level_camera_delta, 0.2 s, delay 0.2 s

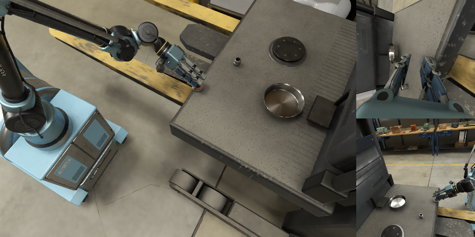R 35 801 545, 72 53 -44, -45 85 28, 34. Camera 860, -4 90 42, 100 5 0

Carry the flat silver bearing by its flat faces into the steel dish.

R462506525486500477517
